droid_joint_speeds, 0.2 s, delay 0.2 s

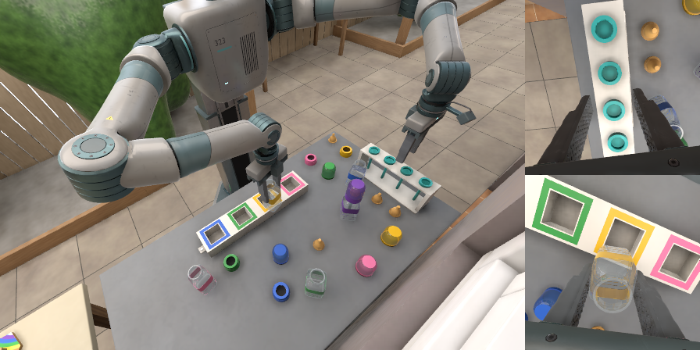R joints 93 38 -109 128 -100 75 -101, 462 -155 132, 0 0 -100, -21 98 0, 51. L joints 99 38 -111 90 97 -75 50, 661 252 176, -1 1 -100, 0 -100 -1, 54. Torso joints 764. Base. Camera 838 -400 760, -55 33 -76, 61 79 -10

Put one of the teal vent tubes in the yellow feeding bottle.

[-0.01, 0.00, -0.01, 0.03, -0.03, 0.00, 0.06, 0.64, -0.01, -0.01, 0.00, -0.04, 0.01, 0.01, -0.03, 0.58, 0.000, 0.000, 0.000, 0.00]
